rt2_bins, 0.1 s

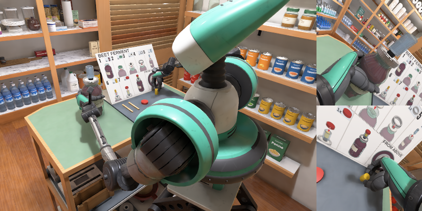R 535 -509 50, -1 0 -100, 93 -36 0, 21, tips 15 28 124, 24 64 125, 6 64 125, -10 40 66, -21 39 60. L 671 -105 123, 32 -93 -18, -95 -32 -1, 96, tips 15 9 123, 21 -108 122, 4 -107 126, -13 -106 122, -28 -103 103. Base. Camera -128 540 652, 45 -73 -51, -83 -55 6

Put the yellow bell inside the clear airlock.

0 128 128 128 128 128 128 219 128 129 128 128 128 128 128 127 128 128 128 128 128 128 128 128 128 128 128 128 128 24 128 128 128 128 128 128 128 128 128 128 128 128 128 128 128 128 128 128
